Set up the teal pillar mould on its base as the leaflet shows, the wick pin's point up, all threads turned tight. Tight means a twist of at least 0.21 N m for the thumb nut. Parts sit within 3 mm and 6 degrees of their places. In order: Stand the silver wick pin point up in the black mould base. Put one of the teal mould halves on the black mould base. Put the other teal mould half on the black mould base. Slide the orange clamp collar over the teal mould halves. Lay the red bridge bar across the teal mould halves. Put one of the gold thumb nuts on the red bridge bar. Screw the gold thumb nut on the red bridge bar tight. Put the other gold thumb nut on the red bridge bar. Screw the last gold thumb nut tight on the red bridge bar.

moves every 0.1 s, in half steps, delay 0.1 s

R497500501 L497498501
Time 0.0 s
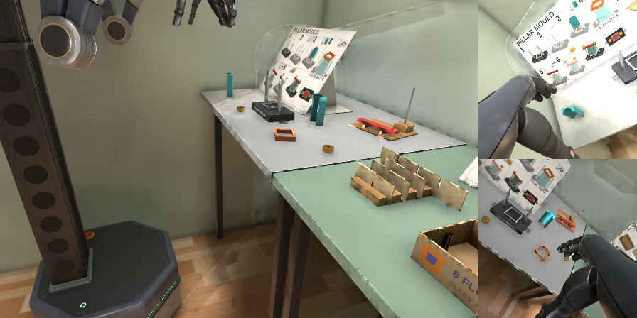C526 R483504436500600500593500538096t515488623i521606624m504606625r487607622l472604602e419515408 L474507541500600500408500462096t515512623i521394624m504394625r487393622l472396602e400514528

Rm500498500
Ri498500500m500481499r500489501l500498501 L498500499
R498498499i496500500m500456485r500458494l502476507 L498500499
Ri495500500m502445462r502437467l506446496
Rm502459456r503449447l507439468
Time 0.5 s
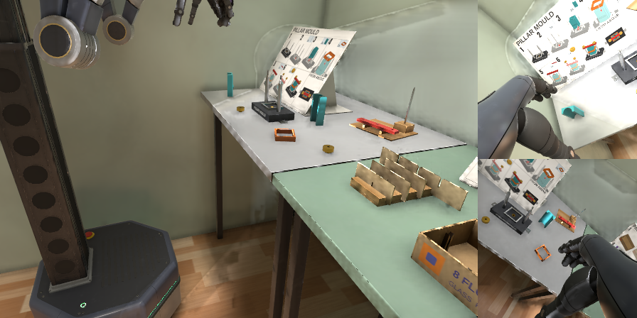C526 R483504436500600500592500538086t515488623i518605624m504572617r487577620l473589608e419515408 L474507541500600500408500462096t515512623i521394624m504394625r487393622l472396602e400514528

Ri498500500m502482469r502476457l505461455
Rl501488464
Rm500499494r500500496l500500486
Rt500501500i500499500m500500495r500501495l500501494
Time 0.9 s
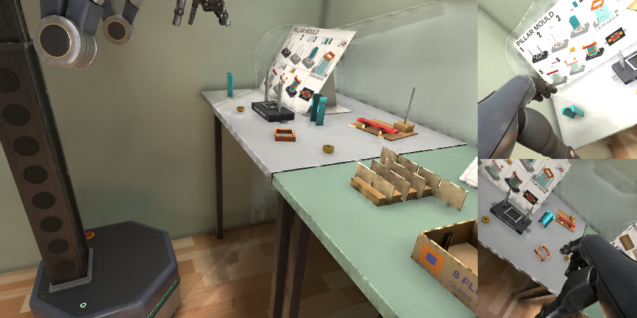C526 R483504436500600500592500538072t515488623i516605624m506544579r490539571l478538564e419515408 L474507541500600500408500462096t515512623i521394624m504394625r487393622l472396602e400514528

R511504492500506500500t500505502i500495502 L488524497495496502500
R535512477500516500500t500524504i500477504m500500497r500500496l501501497 L477562493488490507500
R557520463500528500500t500504501i500497501m501500500r500500499 L466592488482486509500
R573526452501536498500i500502499m500500501 L458606485478484510500
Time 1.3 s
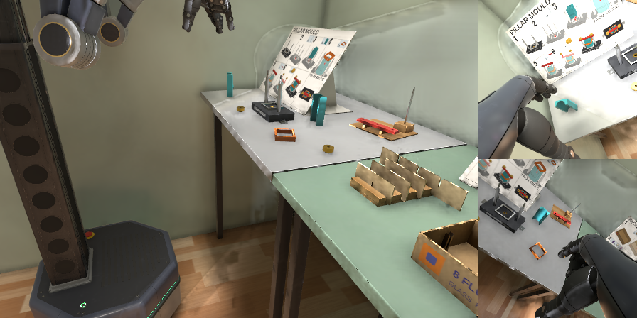C526 R489506433499600500595500530052t515501626i515592627m506544574r490540566l479539560e420515407 L471516540496600494410494458096t515512623i521394624m504394625r487393622l472396602e395515527

R582528448501538498500t500495499i500504499m500500501 L454610485477482511500
R586528448498540499500t500515502i500483502m500500498r500501498l500500498 L451608486476480513500
R586528448498540499500t500503500i500496500m500500499r500501500l500500501e540482461 L449606485477480511500
R586528448499540497500l500500501e540482466 L445606485479478512500
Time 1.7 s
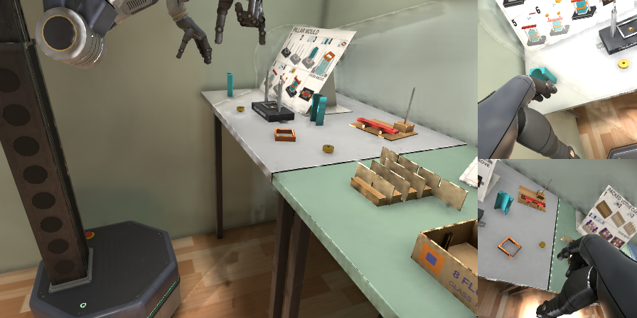C526 R507513422499600500600501501047t515503626i515588627m506544573r490540565l479539558e426513400 L461540536489596475418477448096t515512623i521394624m504394625r487393622l472396602e377517522

R586528448499540497500t500494498m500500501r500500501l500500501e546480473 L441606484479476512500
R584528447499540497500t500499499i500500499e550480479 L438604482479476512500
R584528447499540497500t500502499e552478482 L435600483482476511500
R585528449499540497500t500504500i500497500e558474485 L433598482482474511500
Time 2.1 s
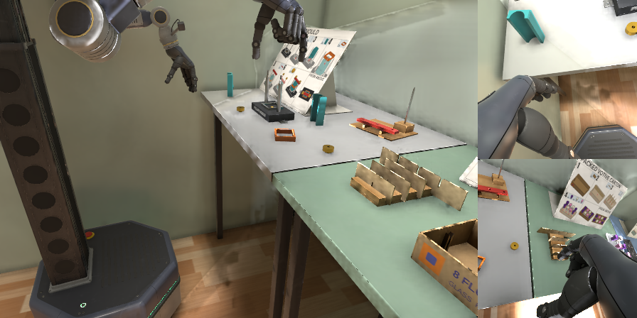C526 R527519410499600500596501471053t515500625i515592626m506544574r490540566l478539560e437508393 L448564531486589457431461439096t515512623i521394624m504394625r487393622l472396602e362515517

R585528449499540497500t500504500i500496500e561470491 L431598479482472511500
R584528447499540497500t500505500i500496500e566466496 L428596480483472512500
R584528447499540497500t500509500i500496500e570462502 L426594479484472515500
R585528449499540497500t500504500i500496500e574458508 L422592477484470515500
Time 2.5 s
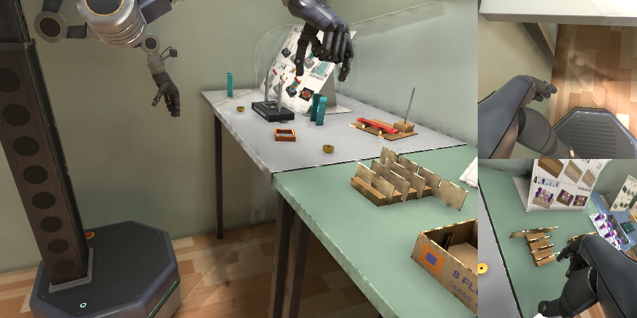C526 R546526398499600500583501444045t515505625i516587626m506544574r490540566l478539560e451501391 L433585526489581443449446433096t515512623i521394624m504394625r487393622l472396602e353512513

R584528449499540497500t500504500i500496500e576452516 L421588476487468514500
R581526449499540497500t500503500i500496500e581444525 L421584476490470513500
R571522456499534497500t500509500i500496500 L419580475489470515500
R558518465499526497500t500503500i500495500 L413580473491468515500
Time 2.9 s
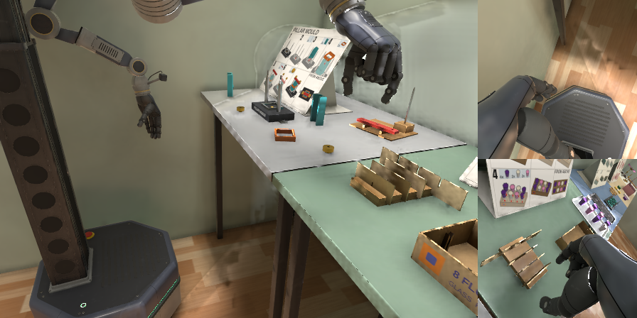C526 R565533387500600500563501422037t515511625i516582626m506544574r490540566l478539560e468490394 L416604520495574433472434430096t515512623i521394624m504394625r487393622l472396602e348510509

R537510478498518499500t500509500i500495500 L410578471492466516500
Rt500503500i500495500 L408576470492466516500
R498498499499502497500t500509500i500495500 L408574470494466517500
Rt500503500i500495500 L404570469496466518500
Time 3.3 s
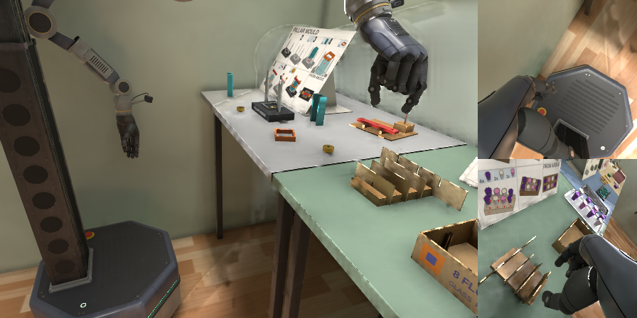C526 R572535383500600500554500416026t515519625i516576626m506544574r490540566l478539560e478481400 L397622513504569428499427431096t515512623i521394624m504394625r487393622l472396602e348509505

Rt500504500i500495500 L406564469498468519500
Rt500504500i500494500 L412558470498470519500
Rt499505500i499494500 L436540477500478515500
Rt500506499i500493499 L469516490
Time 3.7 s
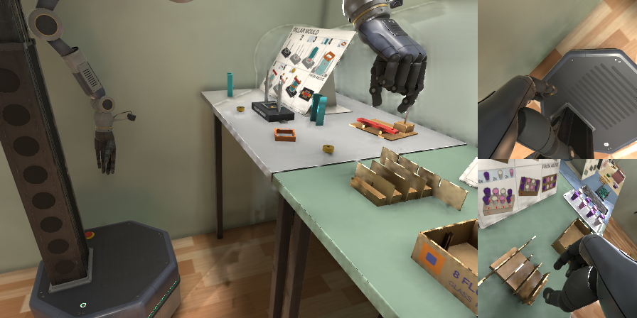C526 R572535383500600500554500416018t515524625i516570626m506544574r490540566l478539560e477482400 L377635506512568428526427436096t515512623i521394624m504394625r487393622l472396602e352510504

Rt501520494i502480494m500500498r500500497l500500498 L492504498
Rt500501500i500499500m500500501r500499500l501500500
Ri499505501m500500501r500500501 L499500502500500500500
Rr500500501
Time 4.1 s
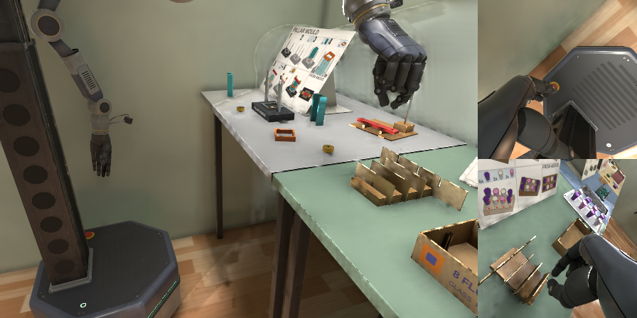C526 R572535383500600500554500416002t515534623i516559624m506544574r490540565l479539559e477482400 L376636505512569428528428436096t515512623i521394624m504394625r487393622l472396602e353510504

hold
R495496502
R495494502t500499500
hold
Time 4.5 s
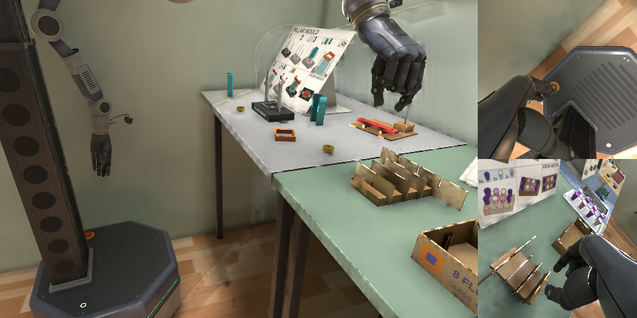C526 R571535383500600500554500416012t515528625i515566625m506544575r490540566l479539559e477482399 L376636505513569428528428436096t515512623i521394624m504394625r487393622l472396602e353510504

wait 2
B500500501
B503496508
B508489522
B513482537
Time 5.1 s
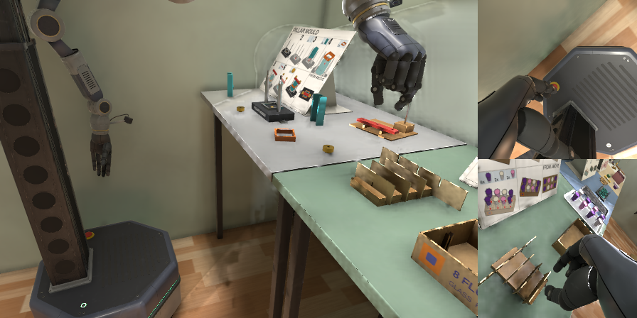C526 R572534384501600500555500416013t515527624i515566625m506544575r490540566l479539559e478482400 L376636505513569428529428437096t515512623i521394624m504394625r487393622l472396602e353510503

B518477550
B522472559
B525469566
L500500500 B526468569
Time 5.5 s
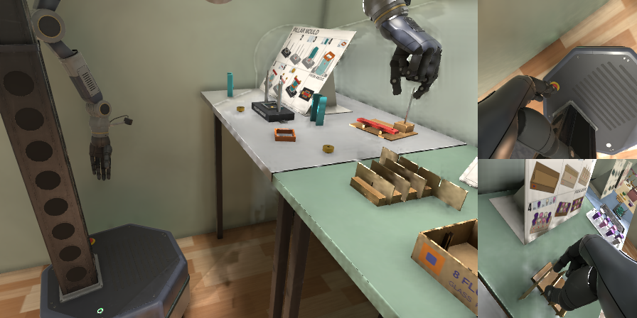C526 R593534407501600500566500425013t515527624i515566625m506544575r490540566l479539559e498482409 L381636498523569431538428441096t515512623i521394624m504394625r487393622l472396602e359510493

B525468568
B523471563
B520475555
B515480544
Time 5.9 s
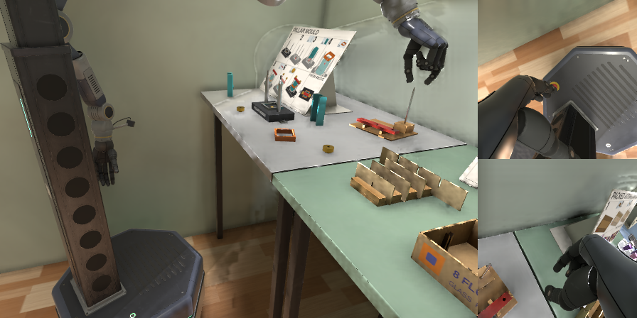C526 R617535444500600500580500441013t515527624i515566625m506544575r490540566l479539559e523482426 L391636489537569437549428450096t515512623i521394624m504394625r487393622l472396602e370510480

B510486530
B505493515
hold
hold
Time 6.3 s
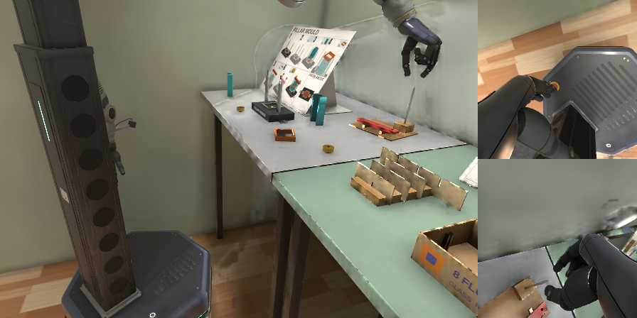C526 R625535464500600500586500449013t515527624i515566625m506544575r490540566l479539559e533482436 L395636486543569441554428456096t515512623i521394624m504394625r487393622l472396602e375510475

hold
hold
hold
R501504498501474498500 L500500500
